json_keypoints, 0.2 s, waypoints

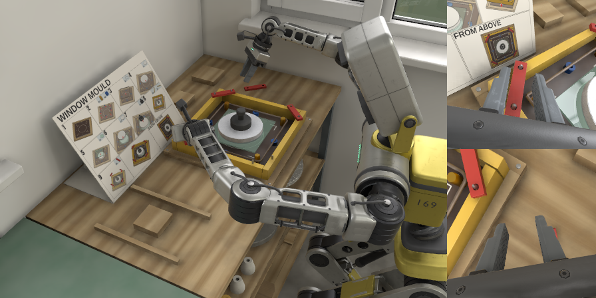R 548 -460 867, 37 26 -89, 55 -84 -1, 35. L 642 -80 885, 50 -69 -52, -81 -59 0, 29. Base. Camera 162 992 1773, 24 -73 -64, -95 -30 -2
{"right": {"points": [503.5, -490.8, 974.4, 533.2, -437.1, 867.7, 563.3, -483.0, 867.1]}, "left": {"points": [581.7, 2.8, 947.3, 622.6, -94.1, 884.6, 661.8, -65.4, 884.7]}, "base": [0.0, 0.0, 0.000]}

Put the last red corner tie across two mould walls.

{"right": {"points": [504.1, -511.8, 969.7, 520.3, -469.0, 855.4, 549.5, -515.6, 855.3]}, "left": {"points": [581.7, 2.6, 947.5, 622.6, -94.2, 884.6, 661.8, -65.5, 884.8]}}
